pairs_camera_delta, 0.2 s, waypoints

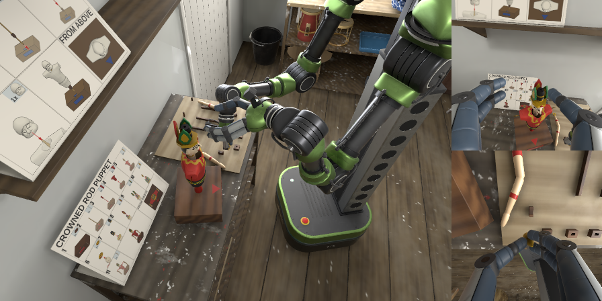R 8 -25 1297, 5 56 82, 15 -82 55, 1, tips 0 -8 144, 12 10 147, -12 11 147. L -25 -78 776, -92 5 40, 22 -76 61, 68, tips 0 43 145, 12 -42 147, -12 -42 147. Base. Camera 1877, -4 -60 -80

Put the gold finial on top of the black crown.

R: position x=+0 y=-2 z=+2 rotation rx=-0.2 ry=+0.0 rz=+0.0 grip=-1 thumb thumb_x=+0 thumb_y=+4 thumb_z=-2 index index_x=+0 index_y=-6 index_z=-2 middle middle_x=+0 middle_y=-6 middle_z=-2 | L: position x=+0 y=-4 z=+2 rotation rx=-0.2 ry=+0.0 rz=+0.0 grip=+1 thumb thumb_x=+0 thumb_y=+0 thumb_z=+0 index index_x=+0 index_y=+0 index_z=+0 middle middle_x=+0 middle_y=+0 middle_z=+0 | base forward=+5 left=+16 turn_left=+0.0
